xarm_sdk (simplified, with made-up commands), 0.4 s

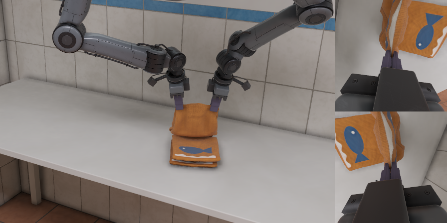R 397 27 979, 18 29 -94, 78 53 32, 6. L 324 134 980, 34 6 -94, -78 -54 -32, 6. Base. Camera -922 -682 1552, 76 53 -37, 58 -81 4
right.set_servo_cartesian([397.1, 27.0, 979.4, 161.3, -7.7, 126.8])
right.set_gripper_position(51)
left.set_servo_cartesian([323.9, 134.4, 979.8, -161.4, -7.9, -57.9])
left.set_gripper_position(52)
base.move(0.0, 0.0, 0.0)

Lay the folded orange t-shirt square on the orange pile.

right.set_servo_cartesian([371.9, 9.3, 949.3, 154.6, -7.2, 127.9])
right.set_gripper_position(0)
left.set_servo_cartesian([298.3, 117.0, 949.7, -154.8, -7.5, -59.0])
left.set_gripper_position(0)
